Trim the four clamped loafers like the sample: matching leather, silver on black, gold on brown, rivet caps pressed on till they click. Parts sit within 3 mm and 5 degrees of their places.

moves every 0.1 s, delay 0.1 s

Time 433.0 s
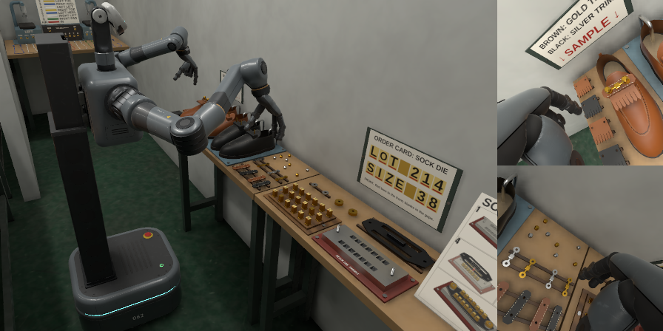C528 R513630561472592474590534525096t517487622i529606623m506607625r482607621e458606495 L422630716464592488434466433071t517513622i529395623m506456575r487460567e338610713

Ri500499500m500447475r505446485
Rm500448455r504441460
Rm500469458r502461447
Rm500490475r501486465
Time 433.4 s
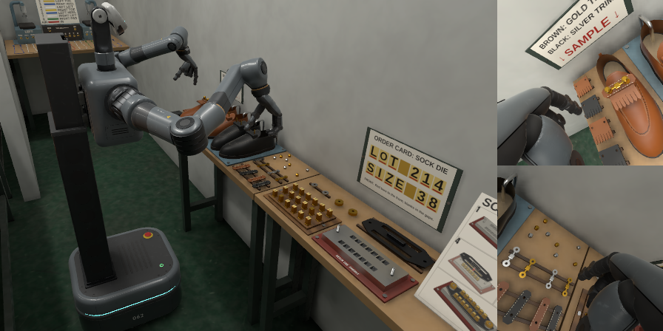C528 R513630561472592474590534525073t517487622i529605624m506548591r487546594e458606495 L422630716464592488434466433071t517513622i529395623m506456575r487460567e338610713

hold
Rr500500495
Rm500500499r500501496 L500501501t500497501i499508502
L501505506500503499500t500492502i499514502e494493499
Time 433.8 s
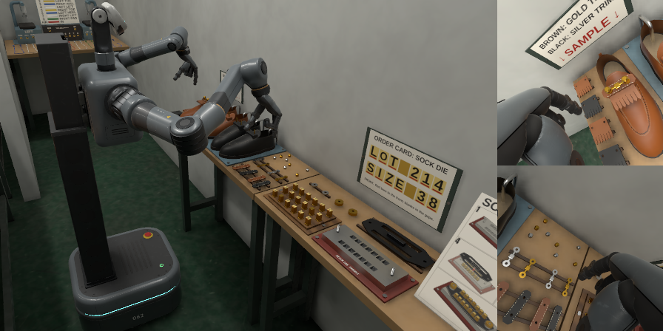C528 R513630561472592474590534525071t517487622i529605623m506544575r487540569e458606495 L422630716464592488434466433071t517513622i529395624m506456575r487460567e338610713

L503510511501506499500t500488502i499515501e488488498
Re501501501 L502512512501511498500t500490501e486494497
L502512511501516496500t500490500
L502512509501518495500t500497500i500504500
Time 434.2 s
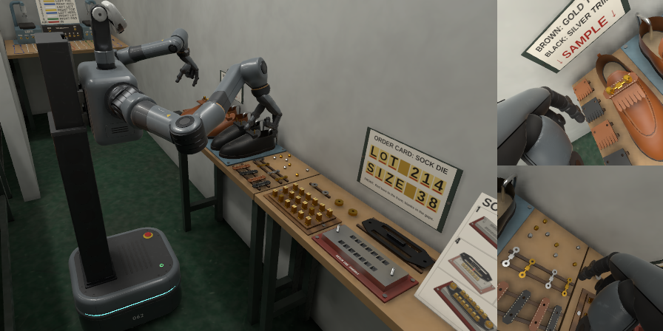C528 R513630561472592474590534526071t517487622i529605623m506544575r487541567e458607495 L423635720465593493426468441050t517501624i527411625m506456575r487460567e333608712

L502511509501518495500t500485500i499516499m500500497r500499498
L501512508500518496500t500498500i500499500m500499500r500499500
L501512507500518496500t500490500i500506500m500500499r500500499
L501512506500518496500t500505499i501491500m500500502r500500501
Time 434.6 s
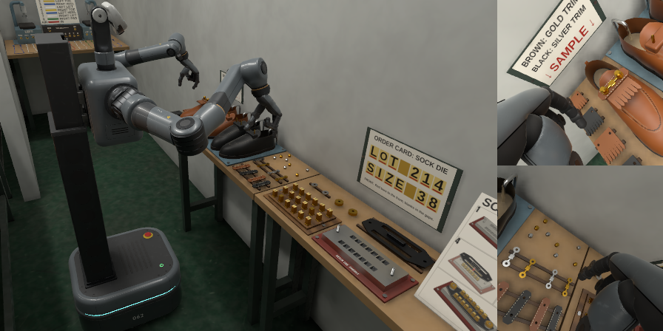C528 R513630561472593474590534526071t517487622i529605623m506544575r487541567e458607495 L424640724471596502411473464038t517492624i527418625m506456574r487459566e329614710

L500512505500518496500
L500512504499518496500m500500501r500500501
L500512504498517496500
L500512504498517496500
